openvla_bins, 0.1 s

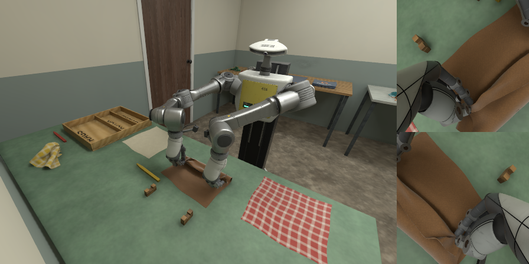R -74 131 860, 25 47 85, -41 84 -35, 0, tips 19 49 132, 24 62 135, 6 61 135, -11 57 132. L 81 196 751, 37 52 77, 59 -77 23, 0, tips 18 -48 133, 28 -60 135, 6 -56 135, -11 -53 132. Base. Camera 1410, 3 -87 -50

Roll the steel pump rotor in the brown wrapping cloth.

127 130 129 128 128 128 0 128 128 128 128 128 128 128 128 128 128 128 128 128 130 129 128 128 128 0 128 128 128 128 128 128 128 128 128 128 128 128 128 128 128
